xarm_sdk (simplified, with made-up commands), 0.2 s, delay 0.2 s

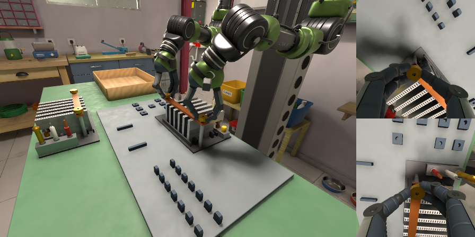R 515 -54 129, 0 1 -100, -98 -19 0, 16, tips 0 -16 144, 12 16 146, -12 18 146. L 513 159 129, 0 0 -100, 71 -70 0, 16, tips 0 16 144, 12 -17 146, -12 -16 146. Base. Camera 804 479 348, -48 -74 -47, -85 53 2
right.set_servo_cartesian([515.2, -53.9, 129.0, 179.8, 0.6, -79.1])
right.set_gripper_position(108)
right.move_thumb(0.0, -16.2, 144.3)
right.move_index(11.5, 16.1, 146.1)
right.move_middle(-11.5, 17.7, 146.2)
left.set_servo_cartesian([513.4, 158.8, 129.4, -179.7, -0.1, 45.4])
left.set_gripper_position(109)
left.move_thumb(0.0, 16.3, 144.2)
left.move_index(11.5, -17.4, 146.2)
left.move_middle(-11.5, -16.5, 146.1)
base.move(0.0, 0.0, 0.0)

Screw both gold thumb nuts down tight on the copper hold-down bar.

right.set_servo_cartesian([515.0, -53.8, 129.9, 180.0, 0.6, -79.0])
right.set_gripper_position(9)
right.move_thumb(0.0, 11.5, 129.1)
right.move_index(11.5, -6.5, 135.4)
right.move_middle(-11.5, -6.2, 135.3)
left.set_servo_cartesian([512.4, 158.4, 130.2, -179.7, 0.0, 27.3])
left.set_gripper_position(9)
left.move_thumb(0.0, -12.2, 128.5)
left.move_index(11.5, 6.1, 135.7)
left.move_middle(-11.5, 5.6, 136.4)
base.move(-0.1, 0.0, 0.0)
